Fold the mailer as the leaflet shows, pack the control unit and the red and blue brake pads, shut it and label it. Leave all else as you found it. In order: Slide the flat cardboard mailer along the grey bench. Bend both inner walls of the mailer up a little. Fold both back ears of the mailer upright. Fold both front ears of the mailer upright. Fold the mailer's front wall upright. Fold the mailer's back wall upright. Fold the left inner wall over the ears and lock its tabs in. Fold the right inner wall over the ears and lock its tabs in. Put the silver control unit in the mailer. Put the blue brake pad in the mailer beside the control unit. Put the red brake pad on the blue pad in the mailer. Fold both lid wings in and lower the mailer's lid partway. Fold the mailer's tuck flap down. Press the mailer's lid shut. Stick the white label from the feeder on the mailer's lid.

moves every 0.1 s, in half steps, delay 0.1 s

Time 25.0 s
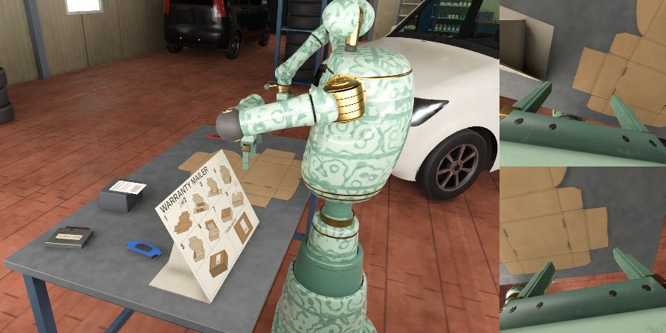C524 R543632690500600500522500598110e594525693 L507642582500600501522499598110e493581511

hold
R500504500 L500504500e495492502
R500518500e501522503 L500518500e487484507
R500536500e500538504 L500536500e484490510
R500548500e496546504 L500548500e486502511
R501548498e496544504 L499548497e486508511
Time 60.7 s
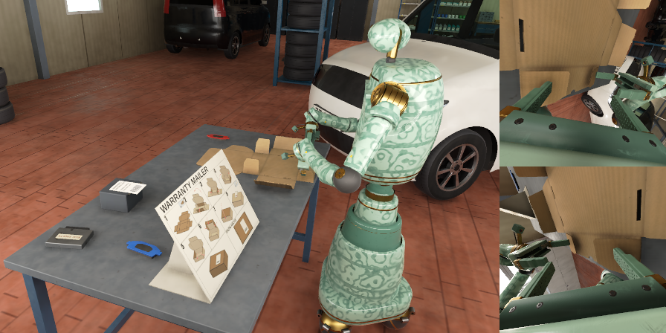C524 R577667676484562423513578561110e656648728 L570667649517562577514421560110e589634539

R508480560520500496500 L489478441480500504500
R479490547522500496500 L497494452476500504500
R445500530530500495500 L505506476471502504500
R430504523533500492500e408480505 L509512487467502504500
R432504520533500492500 L510512485464502504500
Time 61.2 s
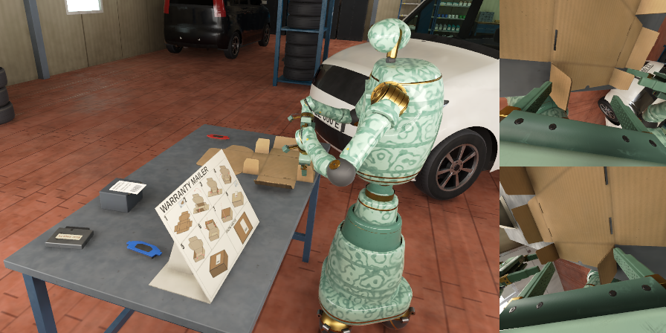C524 R570664687487580441516560578110e646641739 L569665638514579559517439578110e582626536

R436506513534500495500 L513510484466502505500
R440510508535500497500 L513510484467502504500e470498537
R446518500535502497500 L510510485465502503500
R453524492534502499500 L510510485465502503500
R460528482533502501500 L510508485466502505500
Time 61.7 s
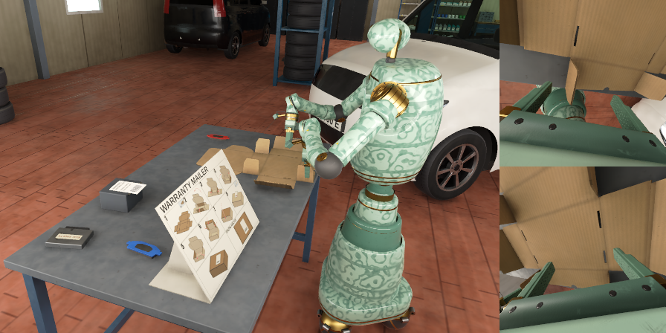C524 R553668689492595470520531593110e623635735 L572668634511595530520468593110e573625545

R465532476533502501500 L511508483466502505500
R468532475532500503500 L510506485470500503500
R473528478528500503500 L508504488474500503500
R483520485519500503500 L506504492481502502500
R491510491510500503500 L503502495488502501500
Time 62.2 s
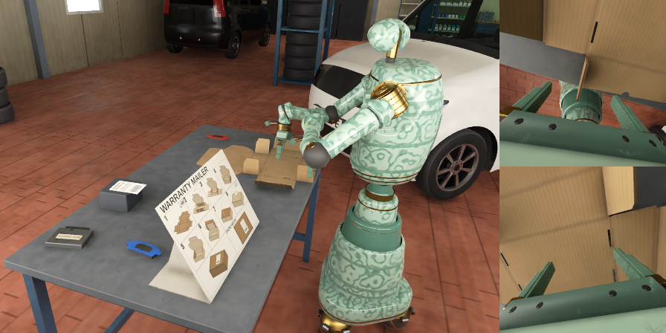C524 R543677684492600500520502598110e609634721 L575671630507600501521497598110e564620558

hold
R501500498
R501500498500500500500
hold
R501502498 L501500498500500500460
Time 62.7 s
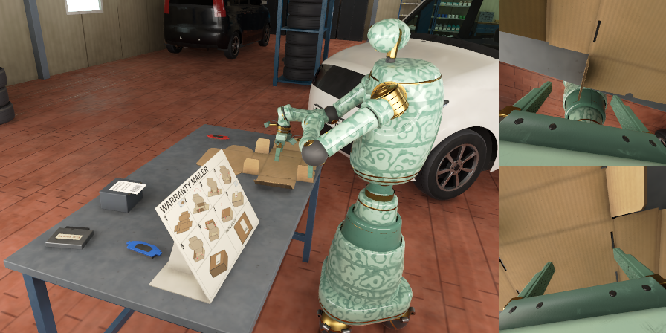C524 R543677683491600502520500598110e609634720 L575671630507600499522499598110e563619559

R499516497500502500500 L495500493500500500460
R497528496 L489498486500502500460
R497526496 L492498489500502500460
R501520498 L499500497500500500460
R502516501 L500500500500500500484
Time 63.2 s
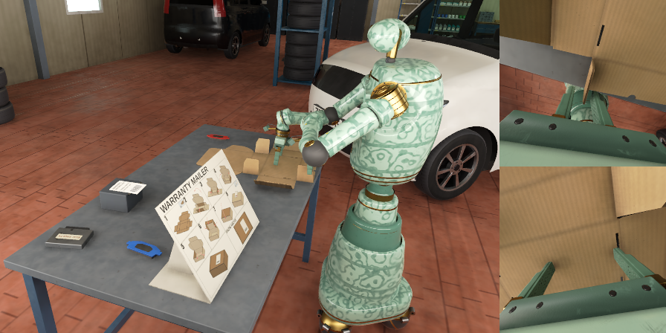C524 R542683682492600502521500598110e609635718 L573671628507600499522499597019e563619557

R502512501
R502514501 L500500500
R502518501
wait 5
L497500501
L495500502
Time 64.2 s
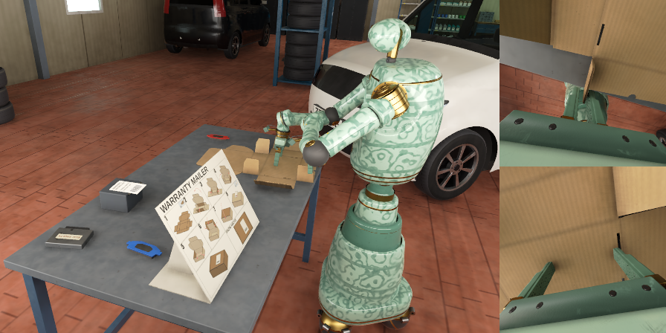C524 R542683682491600502521500598110e609635718 L573671628507600499522499597015e564619556

hold
hold
L500500500
L500500500500500500496
hold
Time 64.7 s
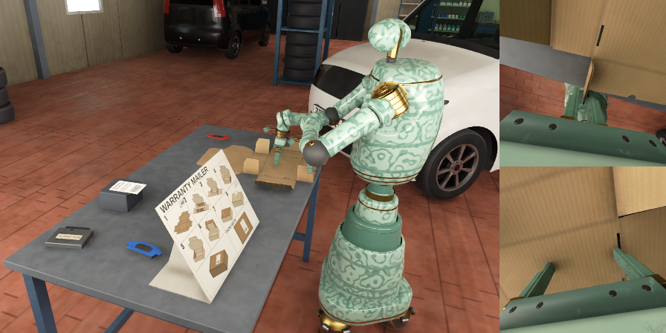C524 R542683682491600502521500598110e609635718 L573671628507600499522499597015e563619557

L497500501500500500497
hold
L498500499500500500497
hold
L499500497
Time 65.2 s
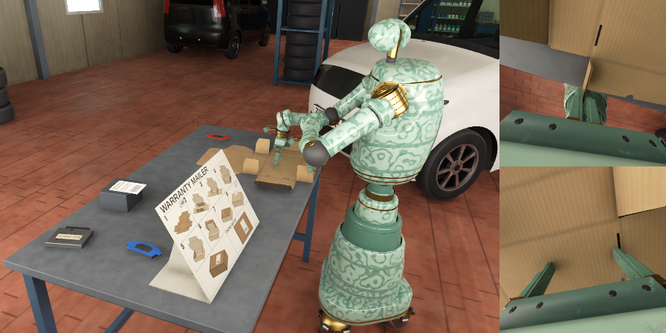C524 R542683682491600501521500598110e609635718 L573671629507600500522498597003e564619557

L492494498496500498500
L484488501496500496500
R503518504500500500500 L476480504496502496500
L467476508496500498506
L458476513e488486514
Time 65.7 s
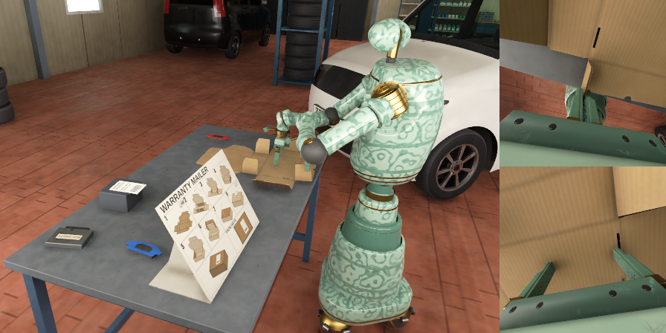C524 R542683682491600501523501597110e609635718 L570668629511599498523499597003e562617558

L453480514
R504518504 L447486516
L445494517
L442504518503498504500
L445512517
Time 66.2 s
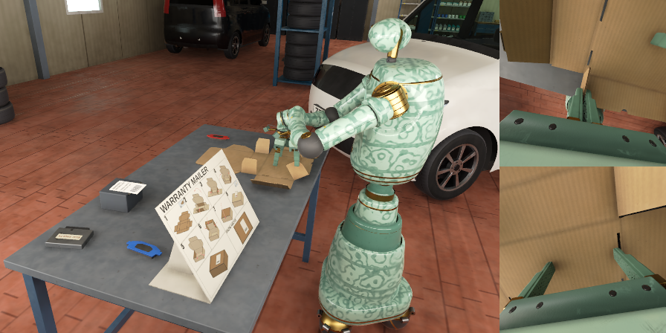C524 R542683682490600502523500597110e609635718 L558665632512599497523500597003e559614562

L446520513
L453526513
L463528511
L473528509
L479526507
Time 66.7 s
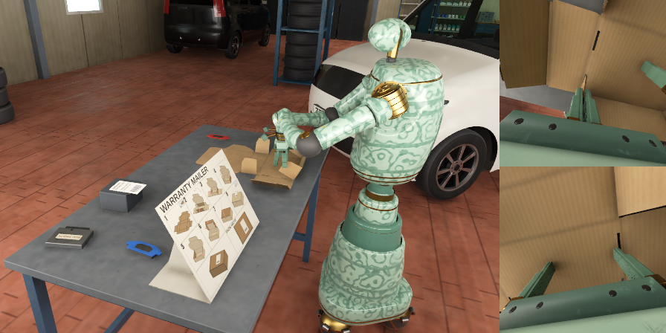C524 R542683682491600502523500597110e609635718 L546669635511599498523500597003e559615567

R504514504 L486522506
R501494507501498503500 L494516504
R496474513502498510500e510504512
R496464530504498515500
R504472545504498515500
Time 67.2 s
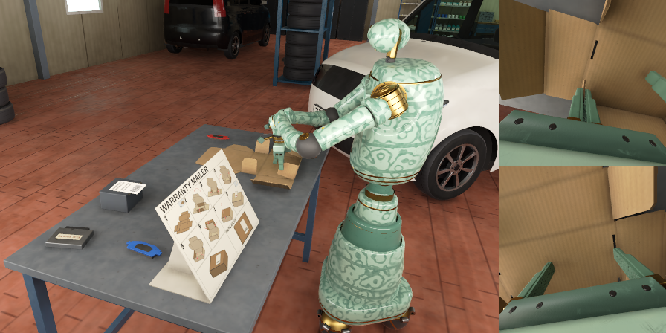C524 R541680684486599503522501597110e610635719 L543672636511599498523499597003e559617568

R507480553504498515500
R508484551504500515500
R518492536504500518500
R528502521505500521500
R532506516504500522500
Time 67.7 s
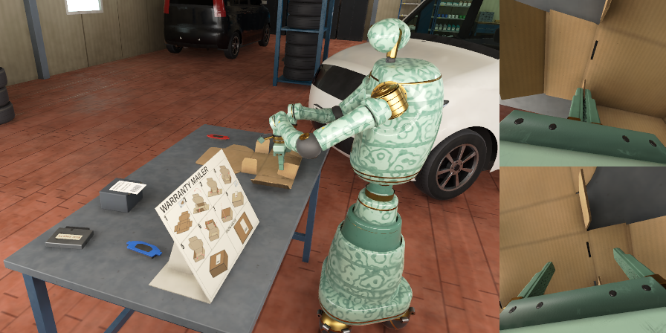C524 R545676696470595507522500598110e620636731 L543672636510599498523499597003e559617568

R530508515504500520500
R520522510503500513500
R507538504
R500536500
R501526498
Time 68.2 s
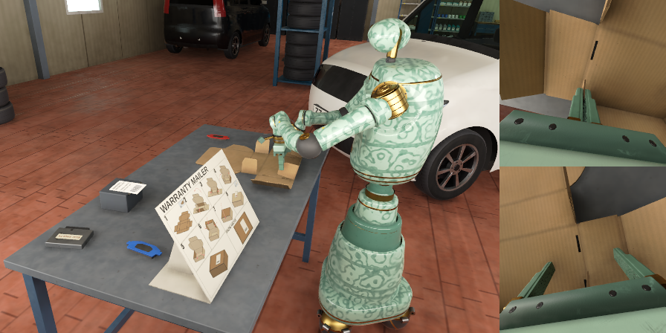C524 R549681699459591509522500598110e631639736 L543673636511599498522499597003e559617568

R504528497
R505528498
R505526498501500503500
hold
hold
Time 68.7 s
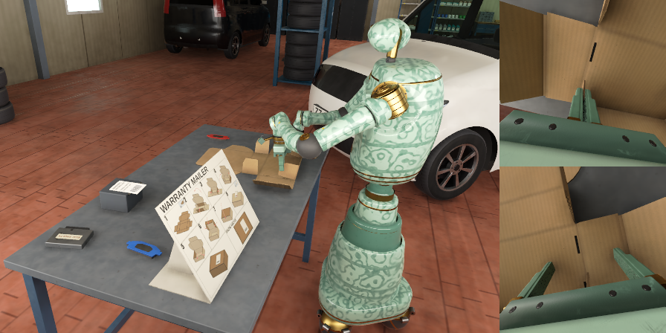C524 R549682699461592508521501598110e630639735 L543673636511599498522500598003e560617568

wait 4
L502498501
hold
L499498502
hold
L499498502500500500525
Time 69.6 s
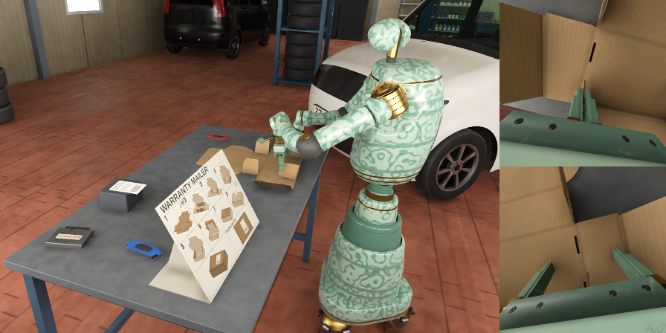C524 R549682699462592508521501598110e630639735 L543673636511599498522500598003e560617568

hold
hold
hold
L497492501
L486456502e488482501
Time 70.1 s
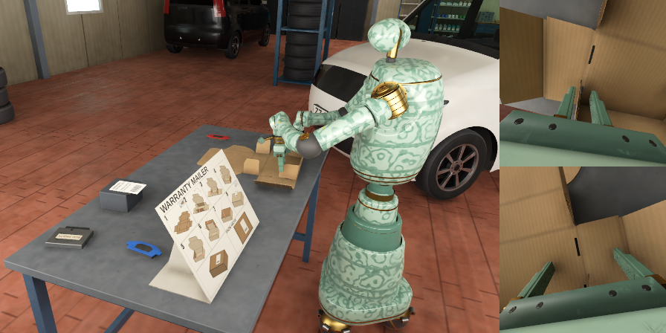C524 R549682699461592508521500598110e630639735 L543673636511599498522500598028e559617569

L468420506
L440424513501500503500
L415448518
L400472521501500503500
L393488522
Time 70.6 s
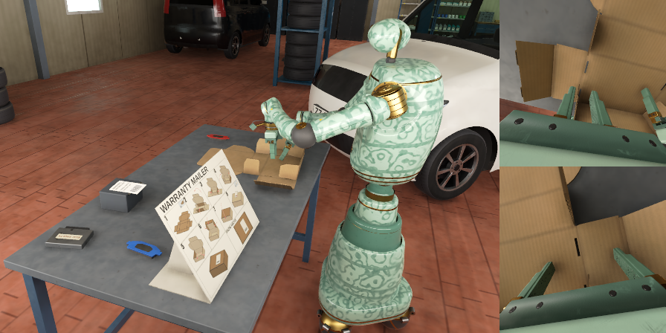C524 R549682699461592508521500598110e630639735 L531658639510600498522499597028e554607573

L396506520500500504500
L404522517
L436548511
L470570505
L488560501
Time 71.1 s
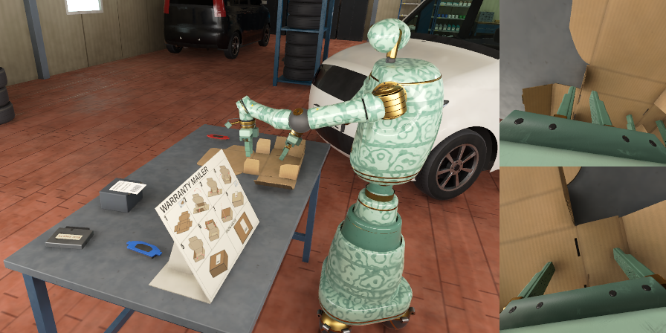C524 R549682699461592508522500598110e630639735 L506662643509600499522499598028e554602596

L495536502500500504500
L497518501
hold
hold
hold
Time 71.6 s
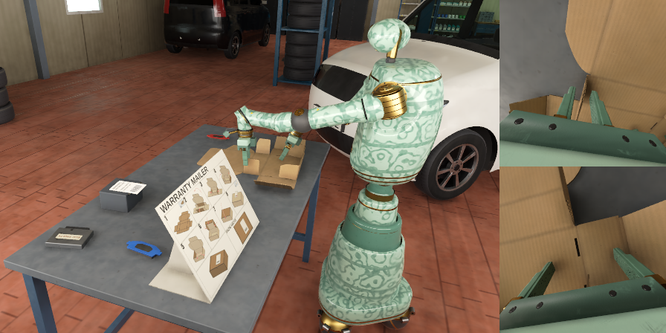C524 R549683699461592508522500598110e630639735 L504671644508600499522500598028e556604601

hold
L499500502500500500495
hold
L502500501500500500495
hold
L500500500500500500495
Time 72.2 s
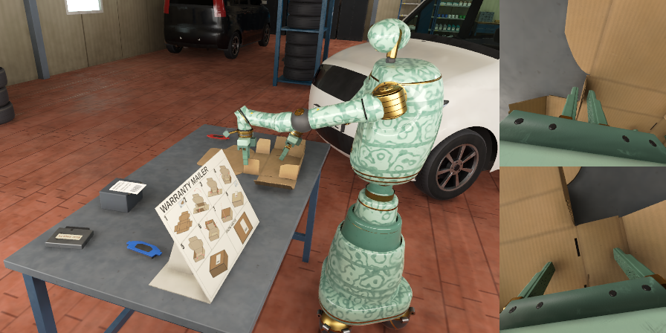C524 R549683699461592508522500598110e630639735 L504671644507600499522500598018e556604601

hold
L500498500500500500496
hold
L500500500500500500497
hold
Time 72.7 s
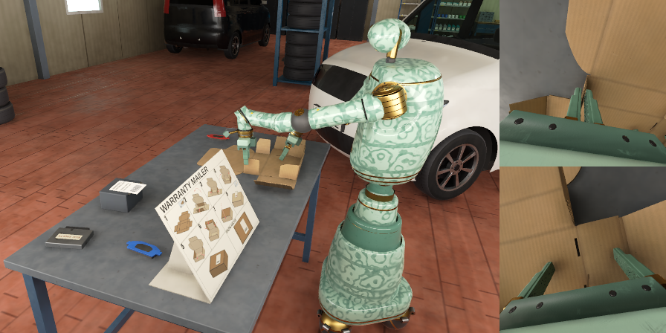C524 R549683699461592508522500598110e630639735 L504671644507600499522500598008e556604600

L499500497499500502500
L504496496
L512492495499502506497
L516488495503502517500
L520488496504502527500
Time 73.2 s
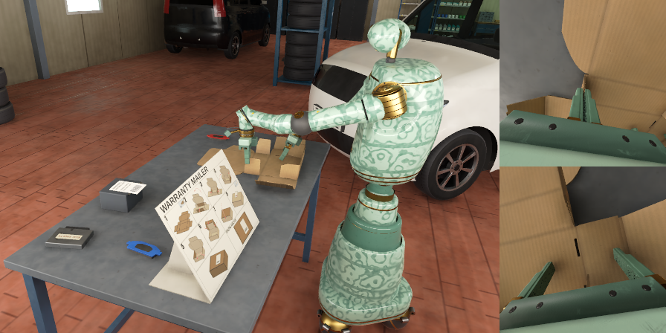C524 R549682699461592508521501598110e630639735 L505670644505600500523499597002e556606595

L524488496505502534504
L526490497509502536500
L526492497510502534500
L527496500509502536500
L528500503509504536500
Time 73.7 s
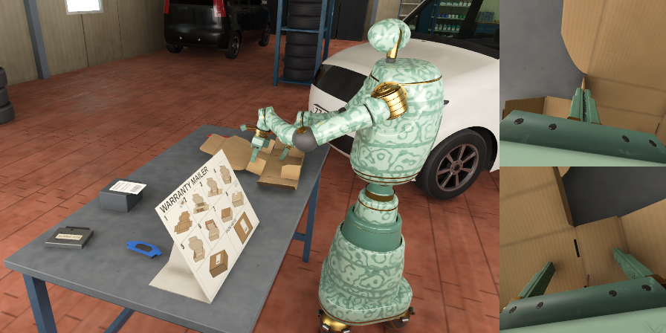C524 R549682699461592508521500598110e631639735 L511666642473596506522500598003e557614574

L529504501508504533500
L530510502508504529500
L530514502506504523500
L530520502504504511500
L533524501
